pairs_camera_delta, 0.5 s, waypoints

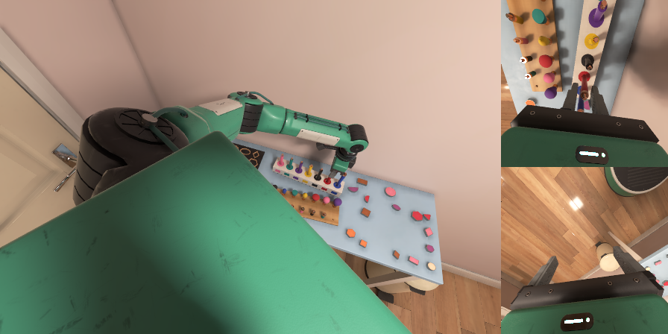R 624 575 351, 0 54 84, -62 -66 43, 110. L 332 20 873, -1 54 84, 42 -77 49, 26. Base. Head 52 57. Camera 863, 0 -54 -84

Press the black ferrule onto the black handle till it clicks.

R: position x=+0 y=+0 z=+0 | L: position x=-6 y=-21 z=-47 rotation rx=+0.1 ry=-0.4 rz=-0.6 | base forward=+0 left=+0 turn_left=+0.0
